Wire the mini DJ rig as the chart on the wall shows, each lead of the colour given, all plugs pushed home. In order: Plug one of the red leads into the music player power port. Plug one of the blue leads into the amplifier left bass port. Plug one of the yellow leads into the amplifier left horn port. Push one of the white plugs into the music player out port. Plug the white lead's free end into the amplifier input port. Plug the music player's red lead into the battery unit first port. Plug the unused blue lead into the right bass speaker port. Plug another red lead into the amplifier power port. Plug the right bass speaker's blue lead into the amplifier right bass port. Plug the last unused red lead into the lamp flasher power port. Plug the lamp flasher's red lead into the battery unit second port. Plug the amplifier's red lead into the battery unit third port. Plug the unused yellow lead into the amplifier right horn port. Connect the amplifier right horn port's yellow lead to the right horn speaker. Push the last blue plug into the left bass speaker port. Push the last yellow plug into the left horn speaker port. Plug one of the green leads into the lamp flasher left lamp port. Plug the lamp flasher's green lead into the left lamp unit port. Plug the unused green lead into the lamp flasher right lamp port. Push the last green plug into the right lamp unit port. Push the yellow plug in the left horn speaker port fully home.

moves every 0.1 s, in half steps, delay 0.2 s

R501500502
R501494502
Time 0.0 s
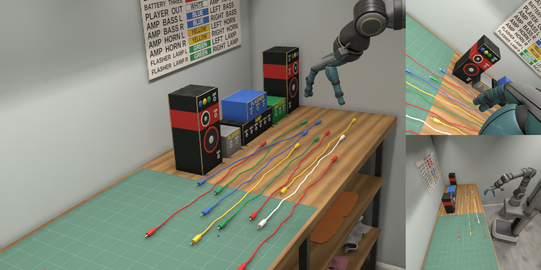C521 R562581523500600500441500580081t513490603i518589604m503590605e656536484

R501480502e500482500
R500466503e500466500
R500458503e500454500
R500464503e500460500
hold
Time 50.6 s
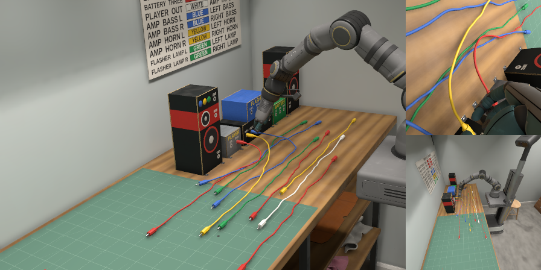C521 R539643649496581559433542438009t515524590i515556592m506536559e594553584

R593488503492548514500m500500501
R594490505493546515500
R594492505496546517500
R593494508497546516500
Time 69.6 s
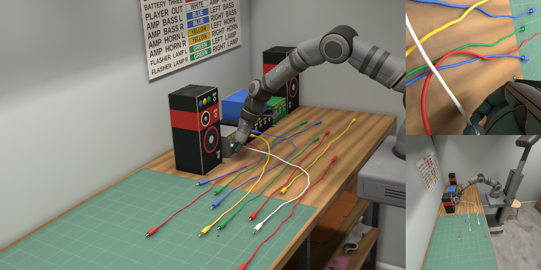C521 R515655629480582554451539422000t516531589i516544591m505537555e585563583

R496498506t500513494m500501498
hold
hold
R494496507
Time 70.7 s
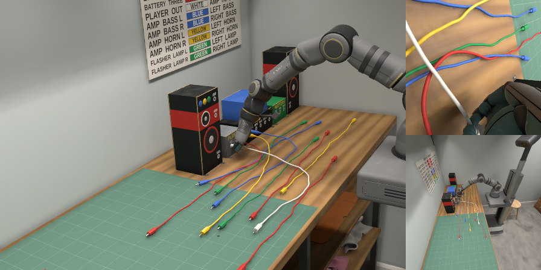C521 R515655629479582554451539422000t516532589i516545592m505538553e586563583

R504480488t499493502i499508501
R510466469498504501500t499497501i499504501
R513456455494510502500t499497500i499503500m500500502
R513454439484520504500i500501500
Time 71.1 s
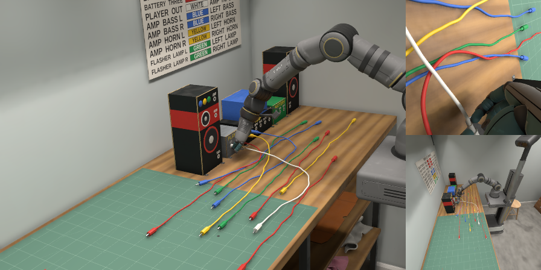C521 R516654629479582554451539422006t515526590i515553591m506536561e586562582

R514456429476530505500
R513462422471536507500
R512466419469538508500
R513472416467538508500
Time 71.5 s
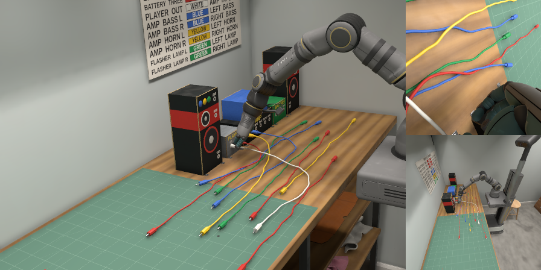C521 R518647620482584551443534425010t514523590i514556592m506536562e589554577

R512478412464536507500
R513482414464536507500
R510486413462534508500
R510488413462534508500
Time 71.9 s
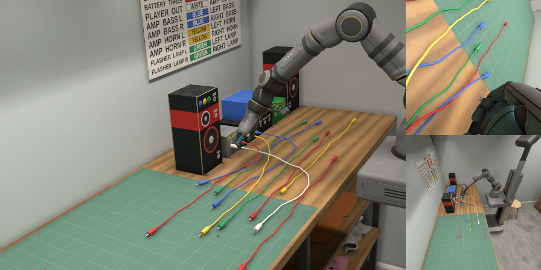C521 R520642606488591539427518434010t514523590i515556592m506536563e594547572

R510492413462534506500
R511494415462534506500
R510496413461534504500e525482497
R511496415461532504500e523484498
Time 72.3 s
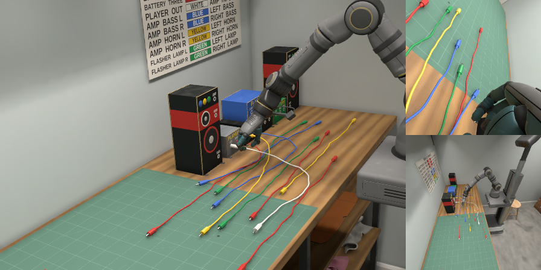C521 R521641592490597522415503447010t514523590i515556592m506536563e599542570

R513498414461532504500
R512500412461532504500
R510502413460534502500
R510504413460534502500
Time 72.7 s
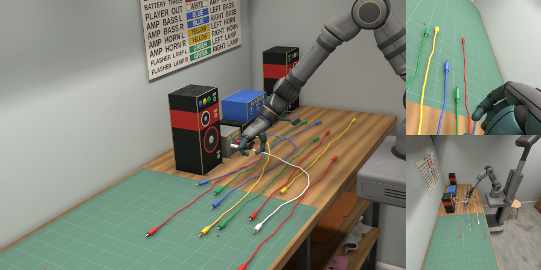C521 R523640577489599503407491464010t514523590i515556592m506536563e602540569

R510506413461534500500
R510508413463536499500
R508508414465536498500
R508510414465538498500
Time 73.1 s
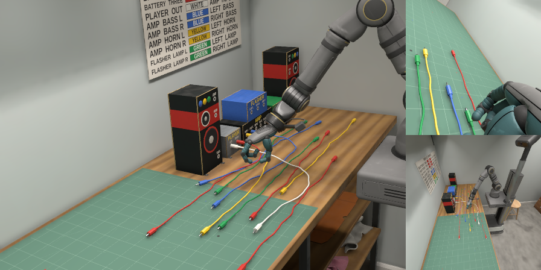C521 R524641562487598483402484485010t514523590i515556592m506536563e604538567

R508512414467540497500
R510516413468542495500
R510518413471542496500
R508522414473544495500
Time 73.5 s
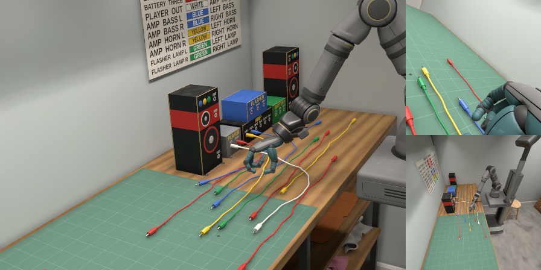C521 R525642548483593468401485508010t514523590i515556592m506536563e603538562

R506526414477546496500
R503532418479546495500
R503538424483546496500
R501540440486542497500
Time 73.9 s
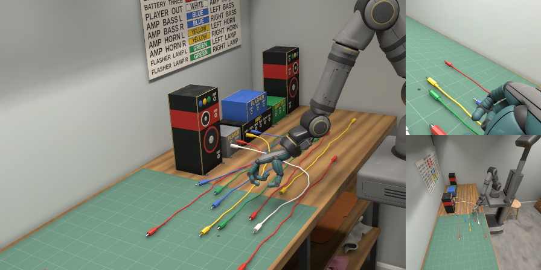C521 R526645533477588459406490532010t514523590i515556592m506536563e600539553

R499538458491534499500
R498528477496522500500
R498514490497512499500
hold
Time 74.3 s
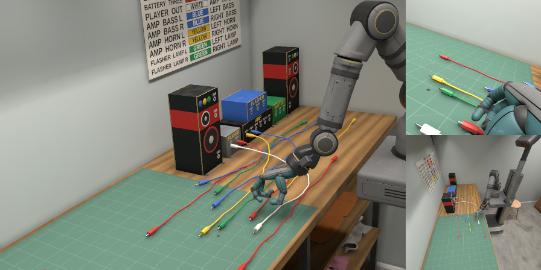C521 R526651522469585458416496554010t514523590i515556592m506536563e595543543

hold
hold
hold
R490512491500496500500
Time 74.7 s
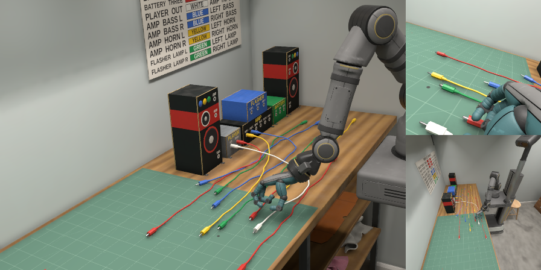C521 R526653521467585459419497558010t514523590i515556592m506536563e594545541

R481524479500494500500
R474540469500492500500
R471546464500490500500
R476544471
R483536478
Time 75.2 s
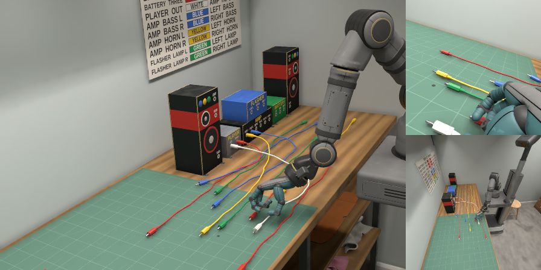C521 R524656518468585458417497556010t514523590i515556592m506536563e591548540

R491522488
hold
hold
hold
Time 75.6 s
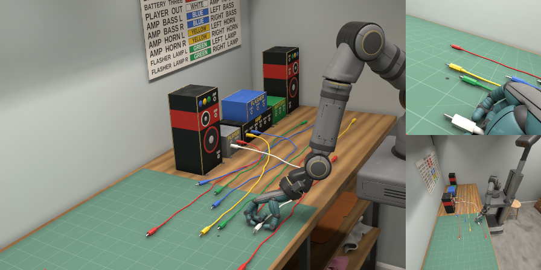C521 R520662514469585457416497553010t514523590i515556592m506536563e586553537

Rt500502501i500497500
Rt500504501i500495500
hold
Ri501495500
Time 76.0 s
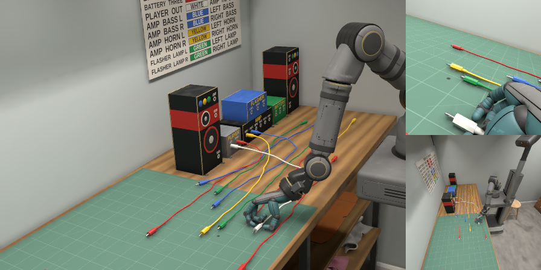C521 R520663514469585457415497553009t514524589i515555592m506536563e586554537

Ri501495500
Rt500502501i501495500
Rt499499500i500499499
Rt500502499i500497498m500500498
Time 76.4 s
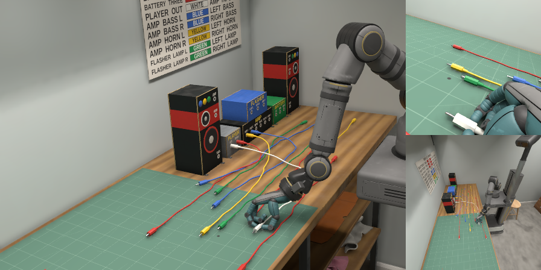C521 R520663513470585457415497553003t515527590i515550592m506536563e586554537

Rt500505497i501495496m500500497
Ri501494496
Rt500507498i501493497m500500497
Rm500500497
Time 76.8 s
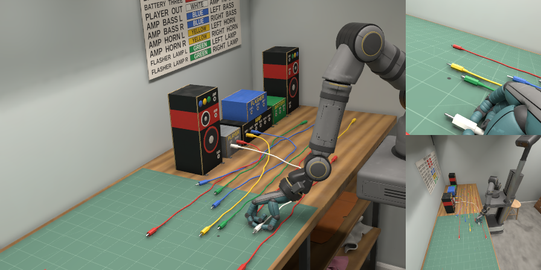C521 R520663513470585457415497553003t515527589i515548591m506536561e586554537

hold
R500496504i501493497m500500497
R500490506
R502480506
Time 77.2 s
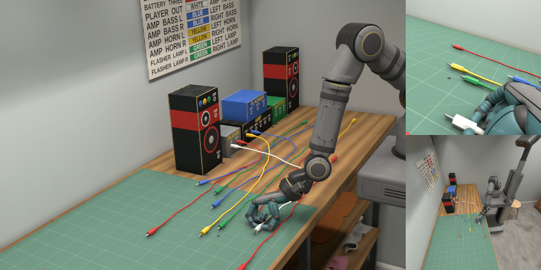C521 R520663513469585457415497553002t515528589i515547591m506536558e586554537

R503466507t500505499i501495498m500500498
R505454507t500503499i500497498
R504444509m500501498
R505446509m500501500
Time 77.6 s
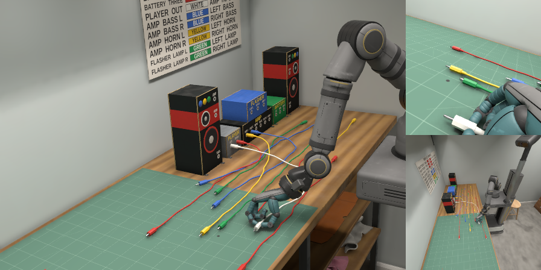C521 R521660514470585457415497553002t515528590i515547592m506537555e587552538

R503450507
R504468505
hold
R501492502
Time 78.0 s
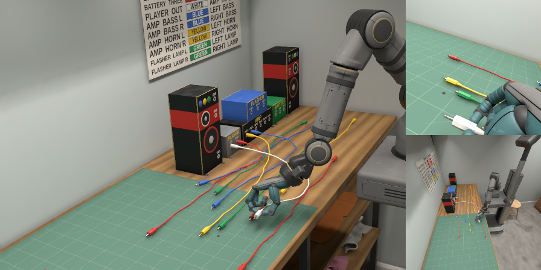C521 R521652515469585457416497553003t515527590i515548592m506537554e593546539

hold
hold
hold
R502484510501504497500
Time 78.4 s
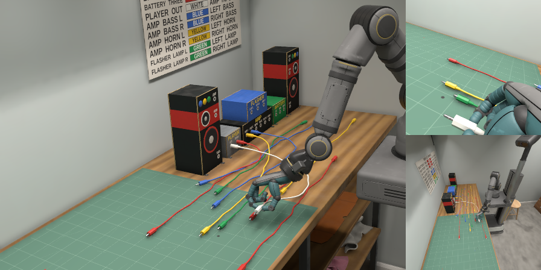C521 R521650515470585457415497553003t515527590i515548592m506538554e594545540

R504470522502510495500
R510458543504518492500
R516456566506524487500
R520458593507532485500
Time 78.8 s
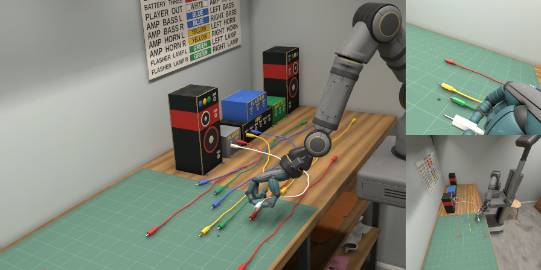C521 R521648517470586458417498556003t515527590i515548592m506538554e596543540

R524462615508538482500t501504499
R527468629508544482500t501504498i501496498
R530474636507546485500t501505498i501495498m500500499
R531482640507548485500t501506497
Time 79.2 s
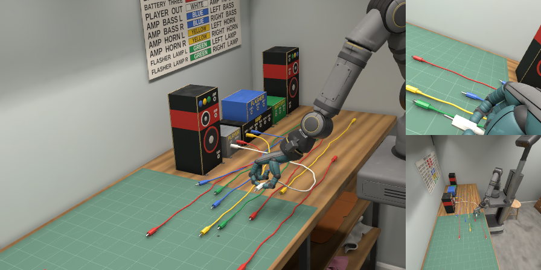C521 R524641531470590467428501569003t515527590i515548592m506538554e604538540

R533486644506548487500t501507497i501494497e517488522
R533490646504550488500i501493497m500500499
R531492644502550493500t501507497i501493496
R531494644500550496500i501493497
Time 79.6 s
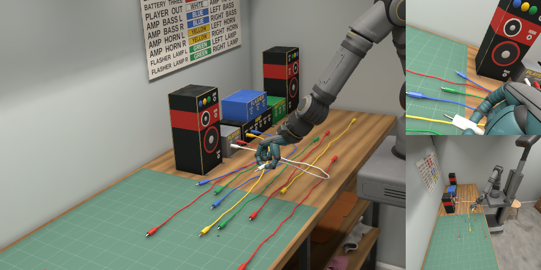C521 R529638554470593478448504585002t515528590i515548592m506538554e609535544

R532498646497550499500t501506498i501494497
R532500646496552500500t501504499i501497499
R532502646493550503500m500500501
R532504646489550506500
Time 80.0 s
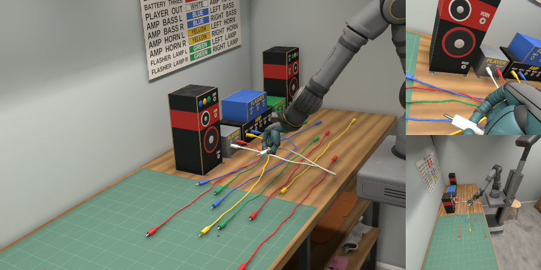C521 R534637577467593486473505596002t515528590i515547592m506538553e610534548

R532506646488548509500i500496498
R532510646485548510500
R529512645483546513500
R529514645482544513500m500500501
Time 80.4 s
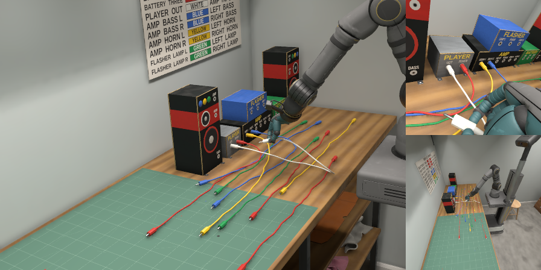C521 R539638600461592490500511599002t515528590i515548592m506538554e607535553

R530516647482544513500
R528520648480542516500t500505498i501495497
R525524647478542517500t500506497i501494497m500500499
R523530645477542517500t500507497i501493496
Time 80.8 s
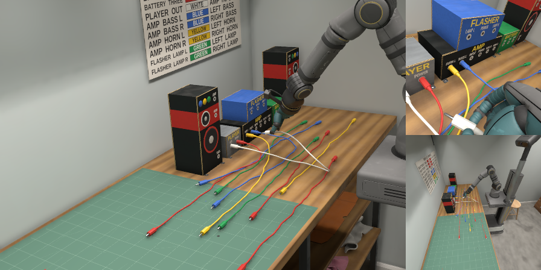C521 R543641622453588492523521595002t516528590i515548592m506538555e603538563

R520534644475540518500e528554632
R515540636475538518500t501508497i502492496m500500499e537564632
R508542623477536517500e540574624
R500542603482530513500e529574600
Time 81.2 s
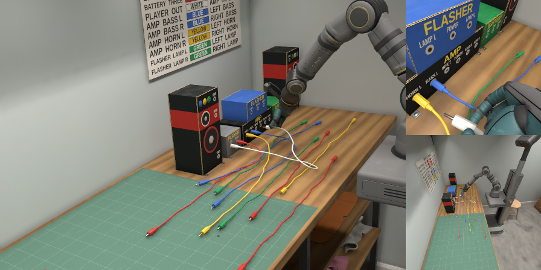C521 R545646645444582492541536584002t515528590i515547592m506537554e603544582

R492540582486522509500t501508496
R487534556
R484528536497506503500
hold
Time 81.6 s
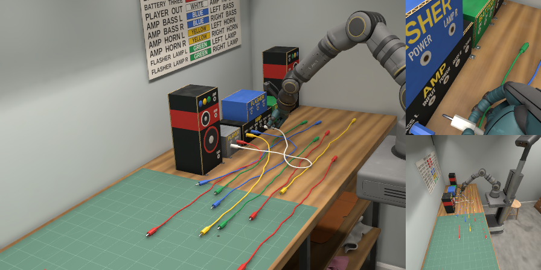C521 R545652661437577493550547572002t515528590i517547592m506538553e608556599

hold
Rt501505498i499494497
Rt501503498i499496498
Rm500500501
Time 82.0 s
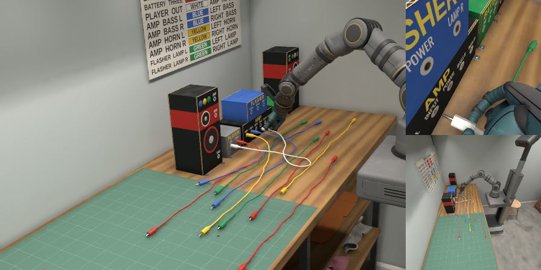C521 R543655664436577493551548571002t515528590i517547592m506538553e607561603

R500500500i501497498
hold
hold
R498500501
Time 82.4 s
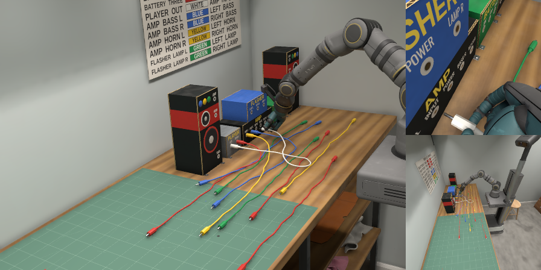C521 R543655664436577494551548571003t516527590i515548592m506537554e607561603

hold
hold
hold
hold
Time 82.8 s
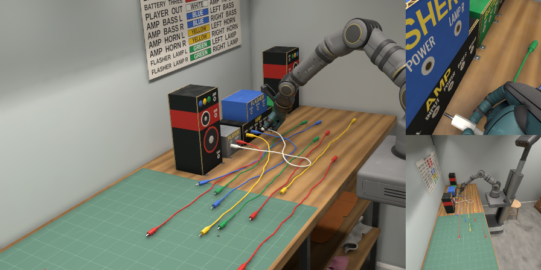C521 R543655664436577494551548571003t516527590i516548592m506538554e607562603

hold
R496500501500494500500
R493500505500490500500
R491500505
R494500507
R493498505
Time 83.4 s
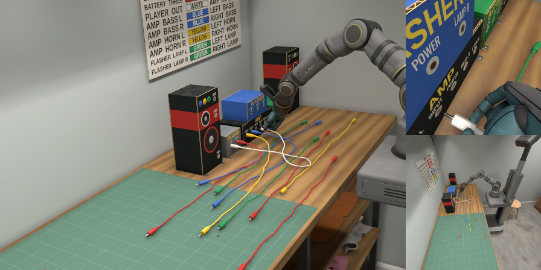C521 R542655665436577492549548573003t516527590i516548592m506538554e608562603

R493498505
R491500505
R491500505
R493500505
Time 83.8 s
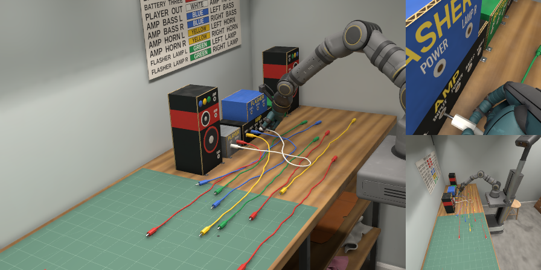C521 R541655665437577491548548573003t516527590i516548592m506538554e608563604

hold
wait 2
Ri500496498m500500501
R496498501t501507498i501493497
R494498502t502511495i502490494
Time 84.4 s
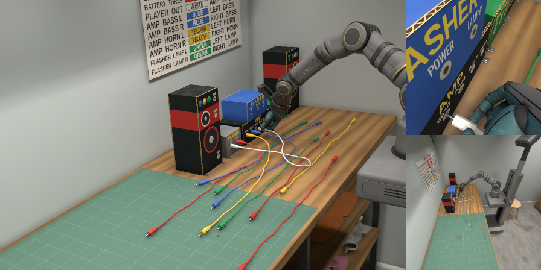C521 R540655666437577491548548573003t516527590i516548592m506538554e607564605

R491496504t501511496i502490495m500500499
R489496504t502512495i502489494
R485496506t502513494i502487492
R485498506t502514493i502486491m500500499
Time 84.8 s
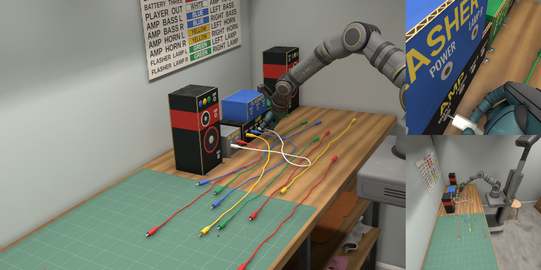C521 R540655666437577491548548573002t516528590i517547592m506538555e607565605

R485500506t502515492
R485498506
R483498506
R481498507
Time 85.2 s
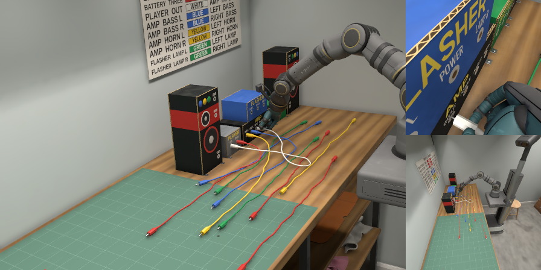C521 R539655667437577491548548573001t515529590i516548592m506538553e606566605

R481498507
hold
Ri503485490
hold
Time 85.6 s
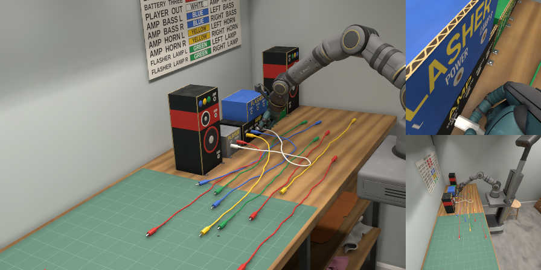C521 R538655667437577491548548573001t513529589i516548592m506537553e606567605

hold
R494498502t503507497i502492496
R499500503t501500500i501500500
R501500502t500499500i500501500
R501500502t500498500i500501500
R507492502t500498500i500502500
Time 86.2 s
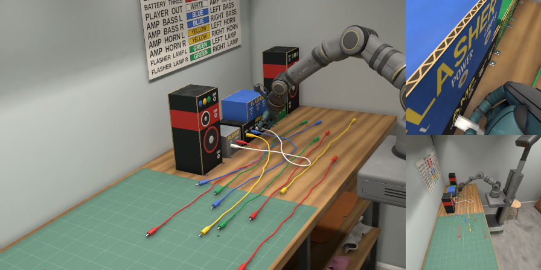C521 R537655668437577491548548573001t513529590i516548592m506537553e606567605

R515482501500498500500t500497501i500503500
R528468500500496500500t500497500
R539458500502492499500t500499500i499503499m500499503
R546450498505482496500t501501500m500499506
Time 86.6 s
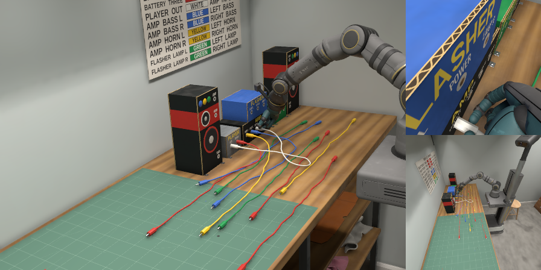C521 R538654668437577491548548574005t513526590i516551593m506537553e607566606

R551444494509470495500m500499506
R553442488513460495500m500500505
R556444483513458495500m499500504
R555448477514456497500
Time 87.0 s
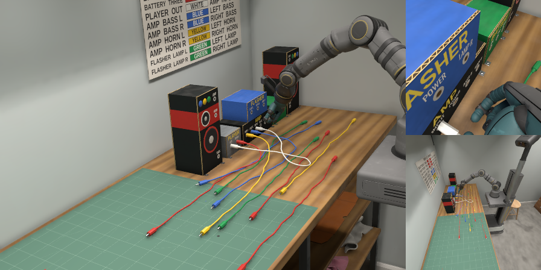C521 R544647668438578488542546578007t514525590i515554592m506536558e613560605

R556450473514456497500
R556454468515456499500
R556456466515456499500
R556462462515456499500
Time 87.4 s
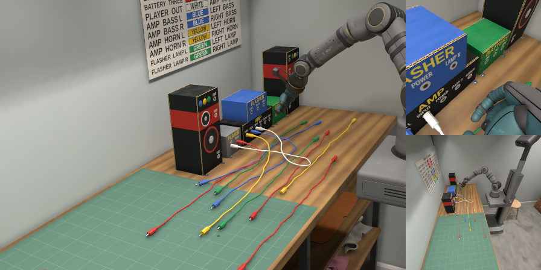C521 R553638664444580480523538589006t514526590i515554592m505536562e625552602

R554466461515458501500
R550472462513462501500
R542478469511468502500
R528486479507478502500
